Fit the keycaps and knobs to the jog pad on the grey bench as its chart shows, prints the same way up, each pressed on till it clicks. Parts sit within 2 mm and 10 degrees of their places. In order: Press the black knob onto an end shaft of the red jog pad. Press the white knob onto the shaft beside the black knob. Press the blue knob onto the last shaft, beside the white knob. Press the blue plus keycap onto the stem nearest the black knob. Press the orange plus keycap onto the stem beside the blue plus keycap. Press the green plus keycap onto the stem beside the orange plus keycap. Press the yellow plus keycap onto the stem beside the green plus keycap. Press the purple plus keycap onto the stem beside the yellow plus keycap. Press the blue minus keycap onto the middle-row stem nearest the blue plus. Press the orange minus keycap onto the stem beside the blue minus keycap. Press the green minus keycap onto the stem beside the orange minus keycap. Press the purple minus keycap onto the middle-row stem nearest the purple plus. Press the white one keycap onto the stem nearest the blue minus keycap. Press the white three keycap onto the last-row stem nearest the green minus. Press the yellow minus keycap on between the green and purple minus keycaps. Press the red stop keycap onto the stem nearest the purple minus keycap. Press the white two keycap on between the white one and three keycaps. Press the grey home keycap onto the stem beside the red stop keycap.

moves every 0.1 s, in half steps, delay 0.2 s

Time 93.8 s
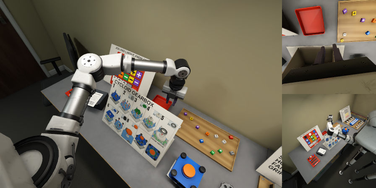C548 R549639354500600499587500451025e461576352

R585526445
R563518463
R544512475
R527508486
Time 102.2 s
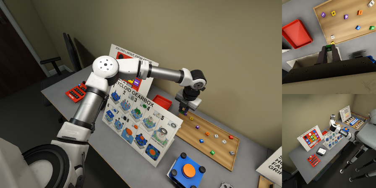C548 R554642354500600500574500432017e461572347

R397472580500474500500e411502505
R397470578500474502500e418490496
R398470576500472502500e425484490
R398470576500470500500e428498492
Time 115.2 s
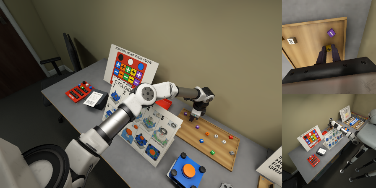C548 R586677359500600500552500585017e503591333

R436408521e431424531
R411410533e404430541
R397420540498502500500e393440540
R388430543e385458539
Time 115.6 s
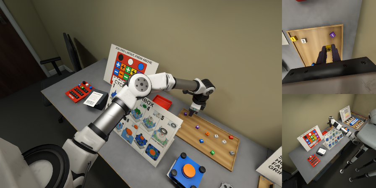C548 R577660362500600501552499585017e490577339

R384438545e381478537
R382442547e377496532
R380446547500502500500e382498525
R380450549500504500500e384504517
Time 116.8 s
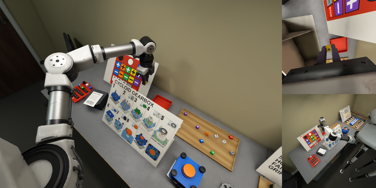C548 R503626393500600500557500582017e424570345

R380482565500506502500
R379498559500506500500
R375514552500506500500
R374528542502506500500
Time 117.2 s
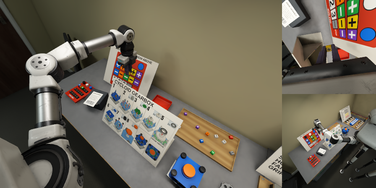C548 R478621407500600500560500580017e414570342

R373538532
R372544524500504500500
R374548518
R374552514
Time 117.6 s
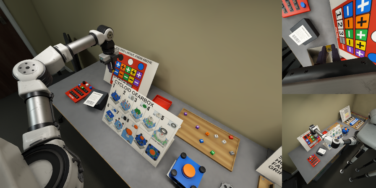C548 R451627415500600500563500578017e402575337

R377556510502502502500
R379562508
R383566507
R391570505500500500500
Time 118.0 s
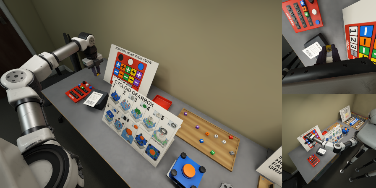C548 R425638418500600500564500576017e392582332

R407574505
R430574502
R452570500
R474558500
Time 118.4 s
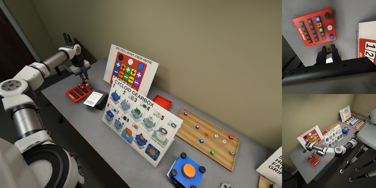C548 R403653419500600500564500576017e386591330

R488546501
R496530502
R500518500
hold
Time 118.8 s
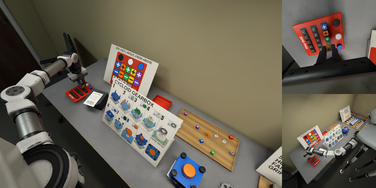C548 R398665420500600500565500576017e386596330

R500502500
hold
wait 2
R500512498
R500522496
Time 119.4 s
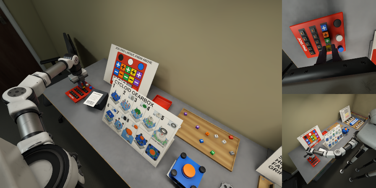C548 R398666420500600500565500576017e386597330

R500524498
R500518500
R500516500
R500516500
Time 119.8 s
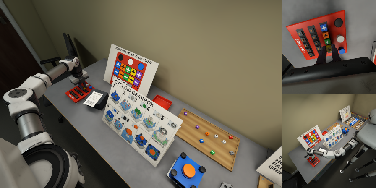C548 R398671419500600500565500576017e386599330

R500518500
R500522500
R500524500
R500520500
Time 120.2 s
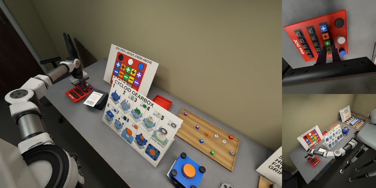C548 R398672419500600501565500576017e386600330

R500508500
R500496500
R500492500
hold
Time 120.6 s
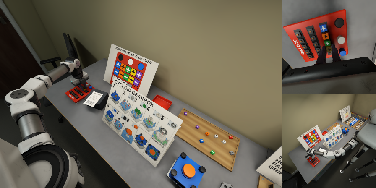C548 R398672419500600500565500576017e386600330

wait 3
R500496500
R500498500500500500510
R500500500500500500508
hold
hold
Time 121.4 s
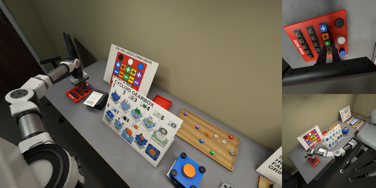C548 R398672419500600500565500576020e386600330

R500496498
R500472498
R506444500
R530418502500504500500
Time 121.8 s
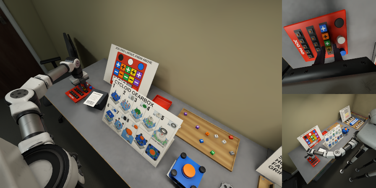C548 R398671419500600500565500576025e385598330

R558406505500508500500
R582408504500516500500
R596418502500524500500
R606430500500530500500
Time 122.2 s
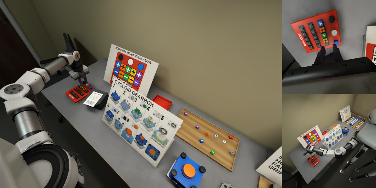C548 R406654420500600501568500574025e388588331

R608438499498534500500
R611446497498538498500e540480523
R611452493500540498500e540486525
R611458487500540500500
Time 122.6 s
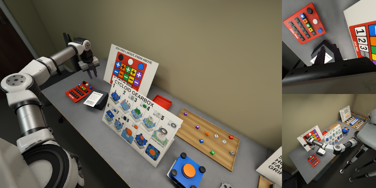C548 R429639419500600500582500557025e396582336

R612462483500540500500
R612468477500542500500
R613474471500544500500
R613480463500544500500
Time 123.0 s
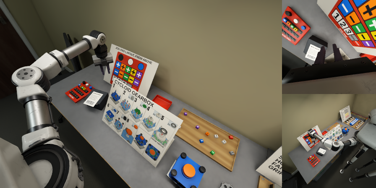C548 R452631416500600500595500530025e405578340

R612486459500542500500
R610494455500540498500
R610500451500538498500
R609506446500536500500
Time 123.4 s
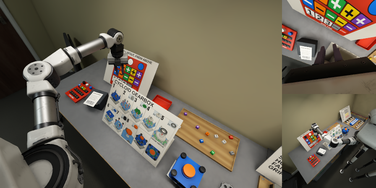C548 R476627408499600500600501498025e414576344

R609510442500536500500
R611514441500534500500
R611516441498532500500
R611518441498530500500
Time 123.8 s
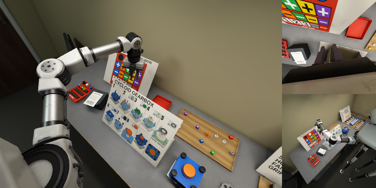C548 R499628396500600501596500472025e425577347

R609520438500528498500
R611522439500526498500
R611522439500524500500
R611524437500522500500
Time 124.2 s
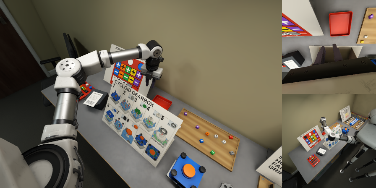C548 R523632383500600500588500452025e440579351

R611526437500522498500
R611526437500520498500
R611526439500518500500
R613530437500514500500
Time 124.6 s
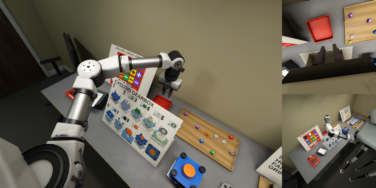C548 R546637370500600500578500438025e460582350

R613532437500512500500
R611532437500512498500
R607534438500510498500
R597536443
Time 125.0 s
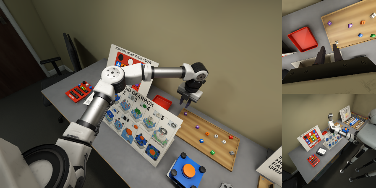C548 R570644357499600500571500430025e483586345

R582534452502502500500
R555532470
R529528486
R510522497
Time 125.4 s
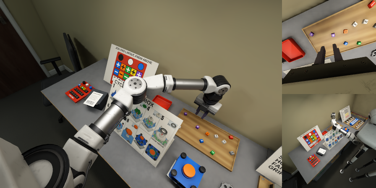C548 R589651345499600500568501427025e500591335

R502516498
R500508500
hold
hold
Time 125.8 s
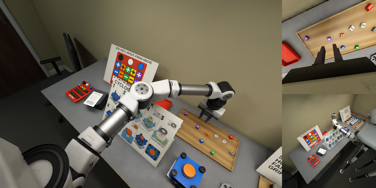C548 R591655344500600500569501427025e501593335

hold
R500500498e500488498
Re502470494
Re507456489
Re507456487
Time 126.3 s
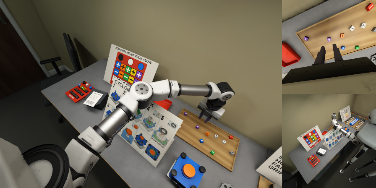C548 R591655344500600500569500427025e501590334

Re507460485
R500500500e509462483
Re509470485
hold
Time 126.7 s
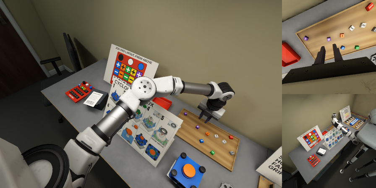C548 R591655344500600501569500427025e503582331

hold
hold
R500518500
R500538500498502500500
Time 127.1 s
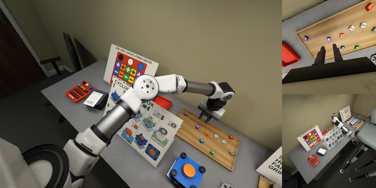C548 R591655344500600500569500427025e503580330

R500554500
R500562500
R500562498
R500556498
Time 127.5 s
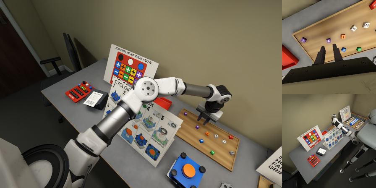C548 R591663344500600499568500427025e504585331

R500546500
R500536500
R500522500
R500510500
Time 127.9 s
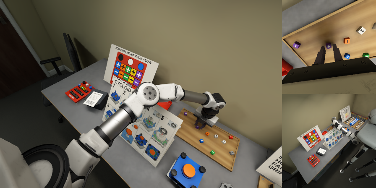C548 R591675344500600499568500427025e506591331

hold
hold
R500500500500502500484
hold
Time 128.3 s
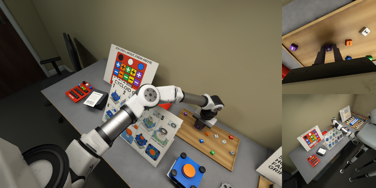C548 R591677344500600499568500427025e506592331

hold
hold
hold
hold
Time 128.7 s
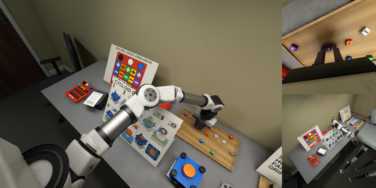C548 R592677344500600500567500426020e506592331

hold
hold
R498476502
R494448504
R473420514500498498500
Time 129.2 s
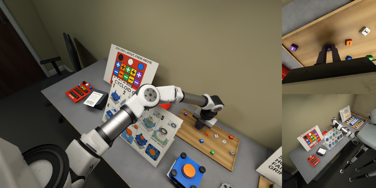C548 R591675344500600499567500426017e505591331

R446408524500494500500
R419410536500490500500
R404422543498488502500e403436538
R396434548498484502500e392462544
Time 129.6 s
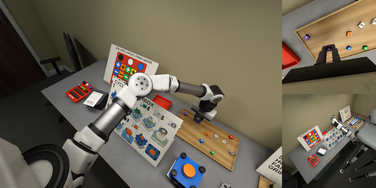C548 R581658349501600500570500429017e494577336

R394440550498482502500e386484543
R392446552500480500500e384498541
R389450553500476500500e385500531
R389456555500474502500e390506523
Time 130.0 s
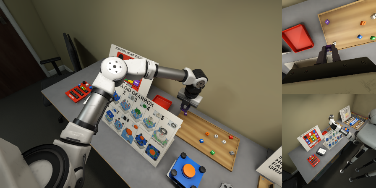C548 R559645359501600500579499438017e470571345

R391458556500472502500e397502514
R391460556498472502500e401500506
R391462558498472500500e406506503
R393464560500470500500e412502497
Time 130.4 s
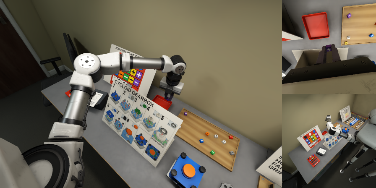C548 R536636370500600500589500455017e448571349

R395466560500468502500
R397468560500466502500
R397470562500466500500
R399474564500464500500e443508489
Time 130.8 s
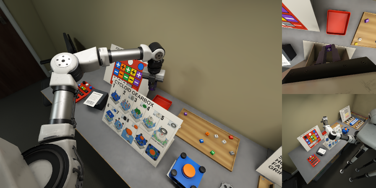C548 R514628383500600500597500477017e430570347

R399476564500462502500e448518492
R397484562498460502500
R397488560500460500500
R395496556500460500500
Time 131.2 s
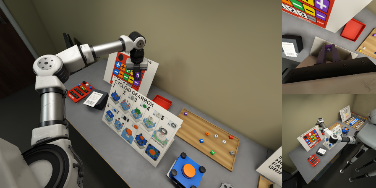C548 R492623397500600499600500504017e418572344

R394502552500460502500
R390510547500460502500
R388516541500460502500
R385522531500462500500
